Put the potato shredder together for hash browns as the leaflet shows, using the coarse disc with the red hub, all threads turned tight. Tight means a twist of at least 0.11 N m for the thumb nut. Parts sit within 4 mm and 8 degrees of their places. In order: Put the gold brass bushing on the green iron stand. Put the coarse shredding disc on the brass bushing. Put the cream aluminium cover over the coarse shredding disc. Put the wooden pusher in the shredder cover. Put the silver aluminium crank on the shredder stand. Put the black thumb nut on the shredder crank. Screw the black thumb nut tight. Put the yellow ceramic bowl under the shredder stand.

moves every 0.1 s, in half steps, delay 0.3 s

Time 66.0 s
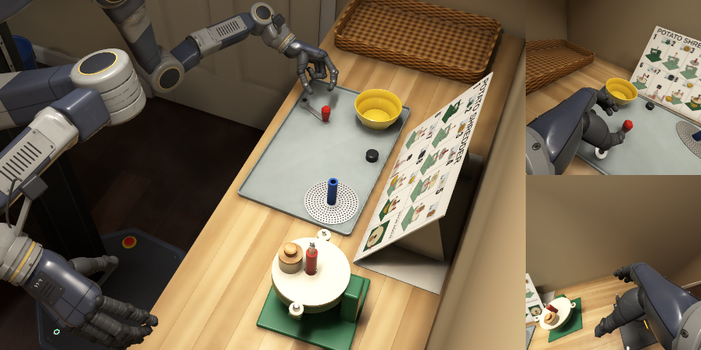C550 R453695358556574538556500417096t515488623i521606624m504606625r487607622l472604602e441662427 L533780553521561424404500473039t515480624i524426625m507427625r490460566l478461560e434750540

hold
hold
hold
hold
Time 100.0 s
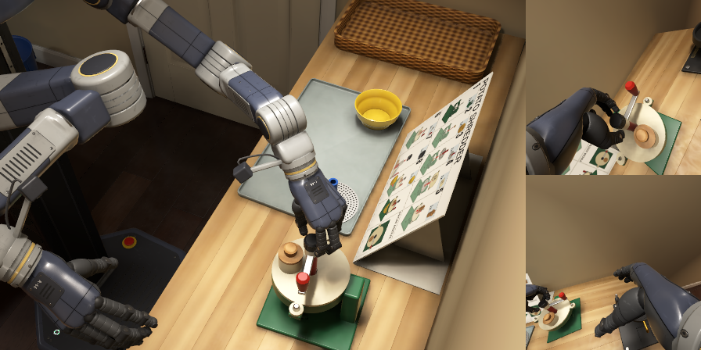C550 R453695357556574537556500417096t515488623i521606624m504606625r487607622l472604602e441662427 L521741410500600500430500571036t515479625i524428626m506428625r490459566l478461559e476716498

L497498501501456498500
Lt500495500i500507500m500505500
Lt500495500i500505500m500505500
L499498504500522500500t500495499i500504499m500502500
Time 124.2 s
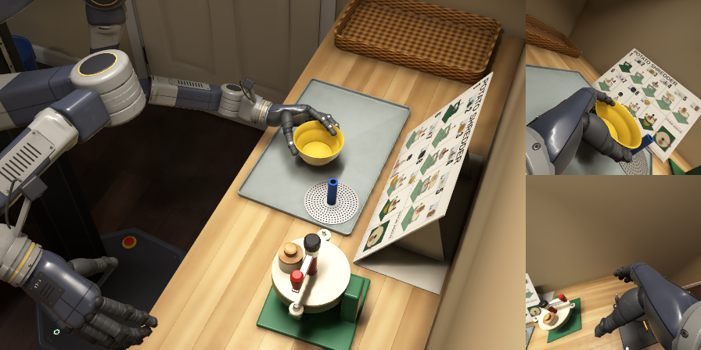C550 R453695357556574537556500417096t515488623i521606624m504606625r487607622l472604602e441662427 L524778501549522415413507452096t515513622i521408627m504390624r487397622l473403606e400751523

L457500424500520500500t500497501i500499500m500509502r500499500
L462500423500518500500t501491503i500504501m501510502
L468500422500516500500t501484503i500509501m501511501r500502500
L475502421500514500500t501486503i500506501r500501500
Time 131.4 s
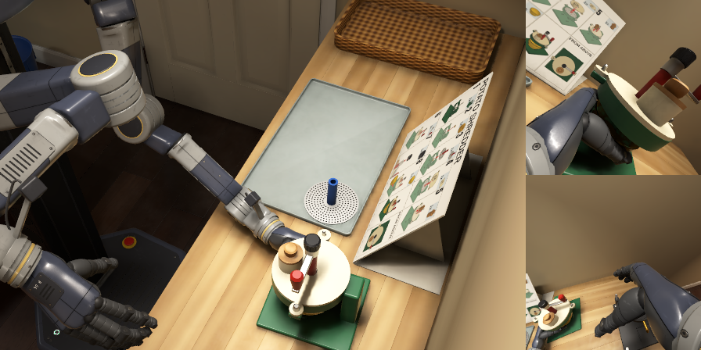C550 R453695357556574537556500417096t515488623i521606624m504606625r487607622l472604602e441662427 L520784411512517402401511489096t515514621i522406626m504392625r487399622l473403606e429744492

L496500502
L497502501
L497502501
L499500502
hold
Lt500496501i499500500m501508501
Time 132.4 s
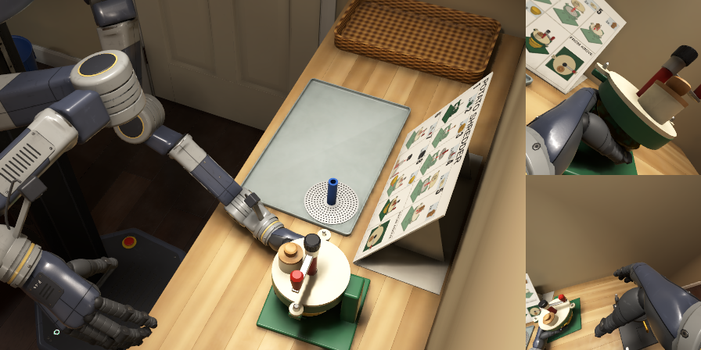C550 R453695357556574537556500417096t515488623i521606624m504606625r487607622l472604602e441662427 L520785411512516402401510489096t515514621i521406626m504391624r487398622l473403606e429744492

L499490502t500504497m500496497r500495499l500496498
Lt501509494i500482492m500492494r501490495l499484490
Lt500509495i499482492m500494497r501486492
Lt500505497m500497498r500490494
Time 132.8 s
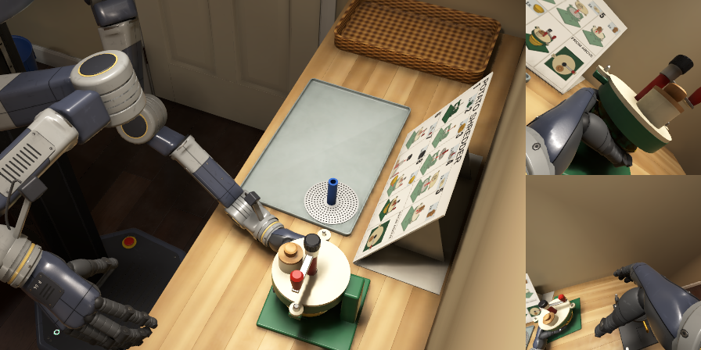C550 R453695357556574537556500417096t515488623i521606624m504606625r487607622l472604602e441662427 L520782411513509401401510488096t514519619i522402626m504388622r487394622l473401605e431743491

Lt500498501i499494497l500496497
Lt502496502i500498499
hold
Lt500500501
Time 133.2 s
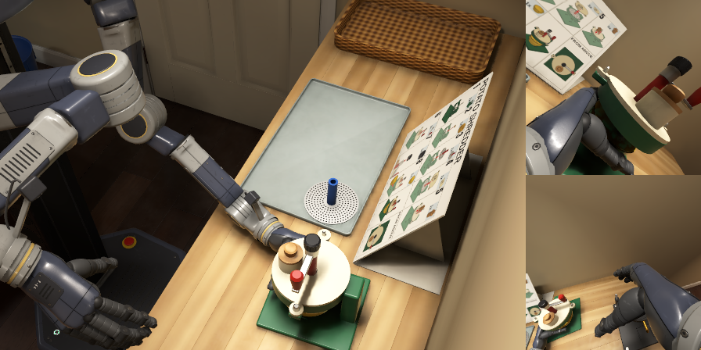C550 R453695357556574537556500417096t515488623i521606624m504606625r487607622l472604602e441662427 L520782411512509401401510488096t515526615i521385618m504383619r487382615l472387596e431743491

L498498503
L496498514t499500500
L495496530
L493496551
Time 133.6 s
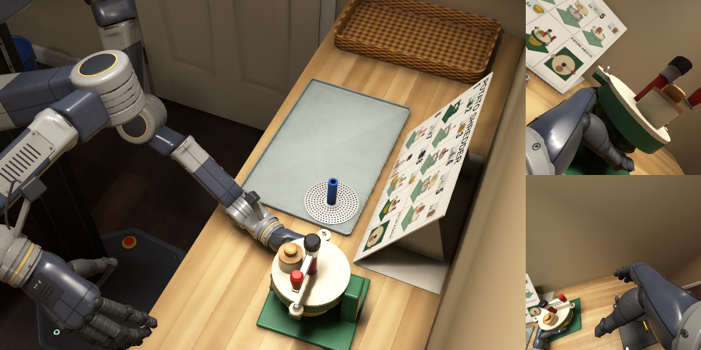C550 R453695357556574537556500417096t515488623i521606624m504606625r487607622l472604602e441662427 L520782411512509401401510488096t515523617i521384618m504383619r487382615l472386595e430743491

L490494567
L487486575503500499500
L489474576507500500500t500503498i500495496m500496497r500496497l499496496
L487456575515500503500t498511492i500488490m500487490r500489492l497489489
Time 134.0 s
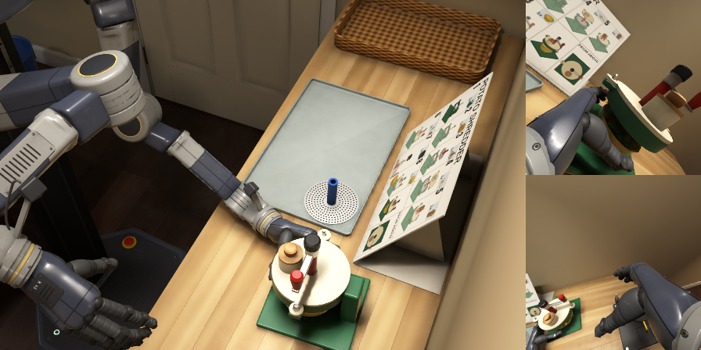C550 R453695357556574537556500417096t515488623i521606624m504606625r487607622l472604602e441662427 L519782421513509401401510488096t515523617i521384618m504383619r487382615l472386595e425748499

L484442573519500503500t499512491i500487490r501491493
L484440561519500500500t500509493m500491493r500492493
L488446552516500501500t501504496r500496496l499496495
L490454544515500503500i500499499
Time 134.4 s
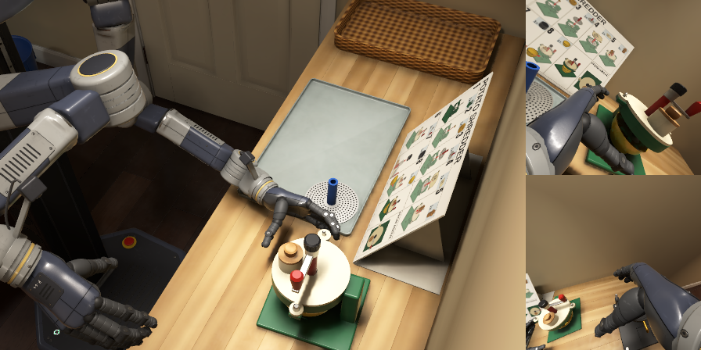C550 R453695357556574537556500417096t515488623i521606624m504606625r487607622l472604602e441662427 L516774437512520403401510490096t514533611i521374610m503373611r487373608l470379588e416753519

L491464535511500502500
L494476524506500502500t500500499
L497488512504500501500
hold
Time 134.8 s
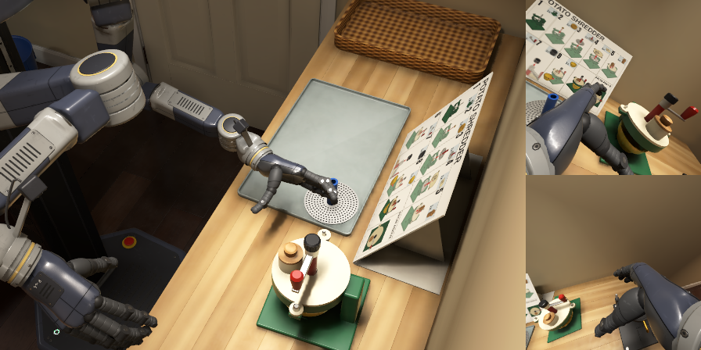C550 R453695357556574537556500417096t515488623i521606624m504606625r487607622l472604602e441662427 L514765447512531406401510490096t515536607i521370607m503369609r487369604l469375584e413753530

hold
hold
hold
hold
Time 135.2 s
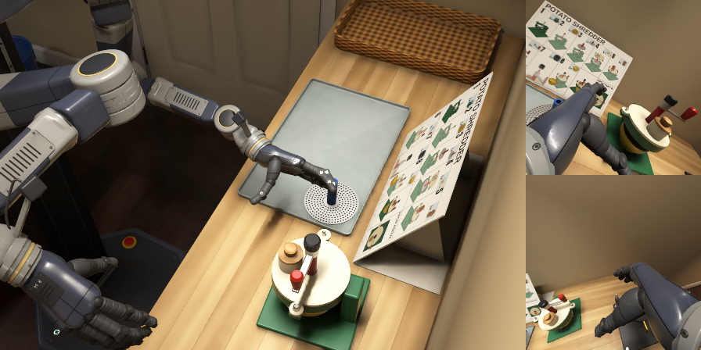C550 R453695357556574537556500417096t515488623i521606624m504606625r487607622l472604602e441662427 L513763448512533406401510491096t515536606i521370607m503369609r487369604l469375583e412753531

L496500499
hold
hold
hold
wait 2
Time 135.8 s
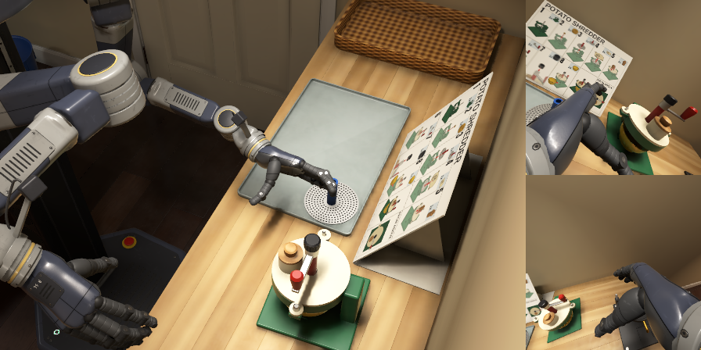C550 R453695357556574537556500417096t515488623i521606624m504606625r487607622l472604602e441662427 L513763448512533406401510491096t515536606i521370607m503369608r487369604l469375583e412753531

hold
hold
hold
hold
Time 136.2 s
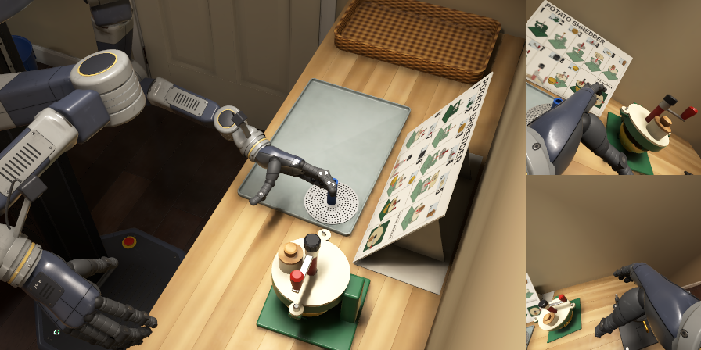C550 R453695357556574537556500417096t515488623i521606624m504606625r487607622l472604602e441662427 L513763448512533406401510491096t515536606i521370607m503369608r487369604l469375583e412753531

hold
hold
hold
hold
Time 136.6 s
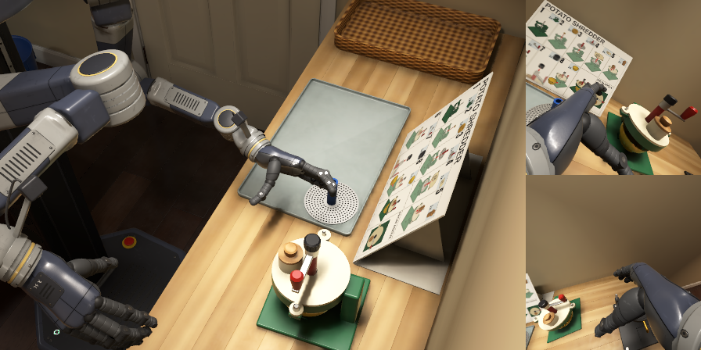C550 R453695357556574537556500417096t515488623i521606624m504606625r487607622l472604602e441662427 L513763448512533406401510491096t515536606i521370607m503369608r487369604l469375583e412753531

done
